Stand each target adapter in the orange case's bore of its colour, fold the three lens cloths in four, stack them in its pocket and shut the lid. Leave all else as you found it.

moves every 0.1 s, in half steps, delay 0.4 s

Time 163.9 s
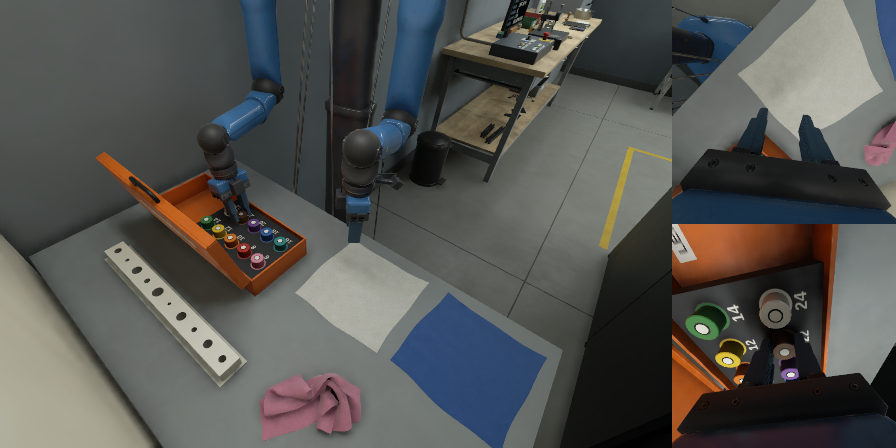C543 R436656425517598486564500577039e448599510 L512638394500600500500500400045e546599463

R523460514504490507500 L476508541500518500500
R534474521506486510500 L476506541501520502500
R542486525507482512500 L476506541501520502500
R546494528510480512500 L476508541500518500500
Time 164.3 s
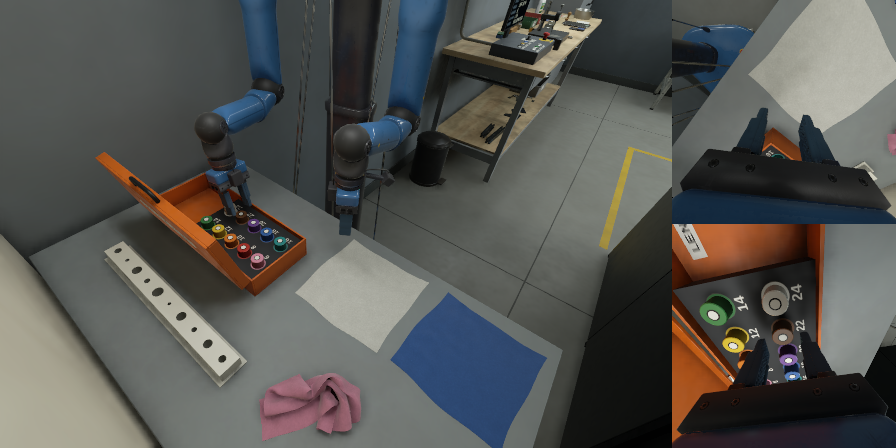C543 R437647426516598487562501578045e448599510 L508639402500600500487500401045e549599468

R546496528510478512500 L478508540500518500500
R541494524507480512500 L480506536501518502500
R534494521506484510500 L481504531501514502500
R524496516504490507500 L487504520500510500500
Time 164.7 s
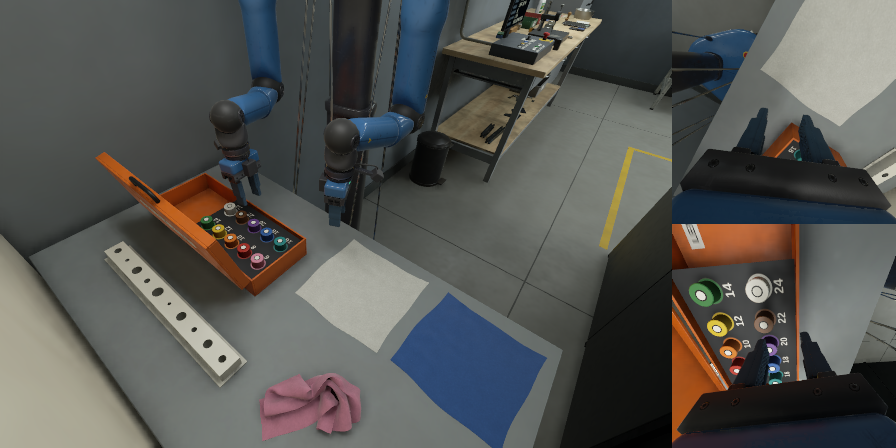C543 R446644431508599494551501586045e447598513 L503641411500600500473500404045e552598471

R514498508502494503500 L491502513500506500500
R507500503 L497500507
hold
L500500500
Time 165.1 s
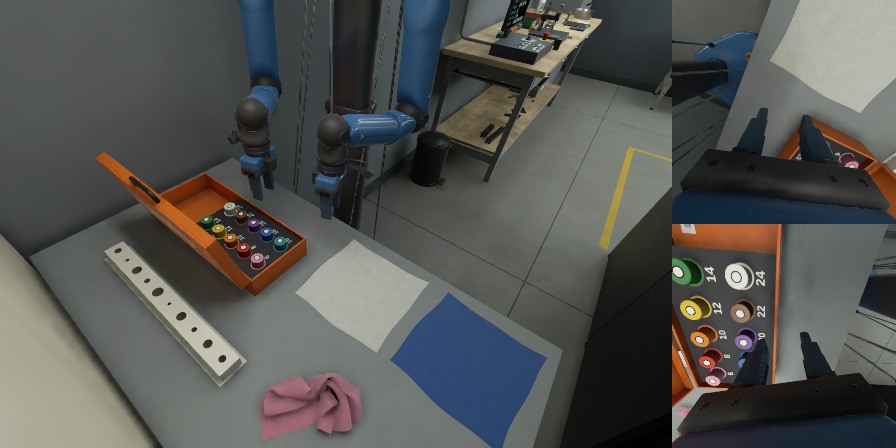C543 R453643436501600499540500591045e446598514 L499642417500600500462500407045e555598472

hold
hold
B501505498
B503513494
B505523489
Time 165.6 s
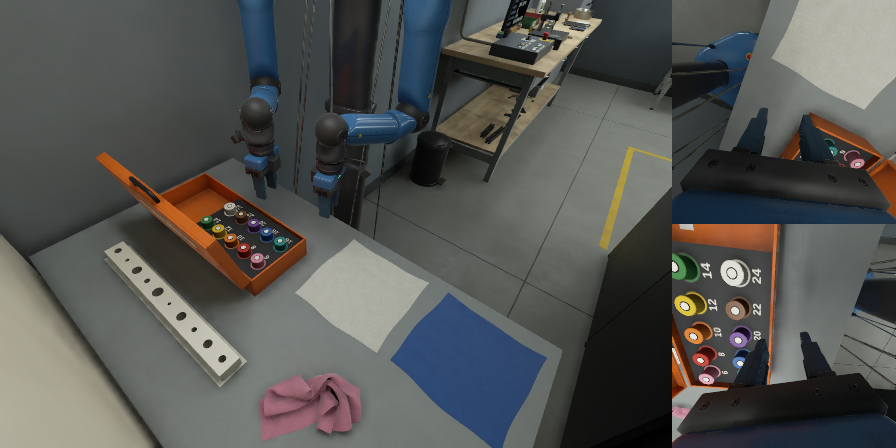C543 R454643436500600500539500592045e445598515 L498642418500600500461500408045e555598472

B507532486
B509540482
B510546479
B511551476
